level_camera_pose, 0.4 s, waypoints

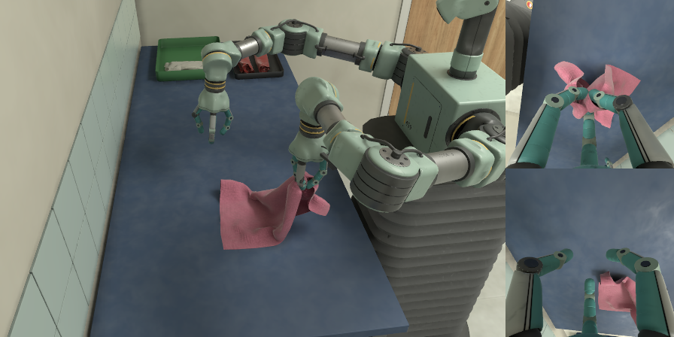R -125 742 1154, -11 99 -3, 88 8 -46, 58, tips 0 -37 147, 32 18 147, -32 18 146. L 127 697 857, -5 100 -1, -46 -3 -89, 4, tips 0 7 147, 10 -5 147, -10 -7 147. Base. Camera 874, 0 61 80, 100 0 0
R469685538489599497588508454058t500500500i500500500m500500500 L532674464495600499454497411004t500500500i500500500m500500500 B500500500

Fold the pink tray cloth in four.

R470686536491600498588507454058i501501500 L538680463499600500454499411018t500479487i475514482m526516481 B500501500
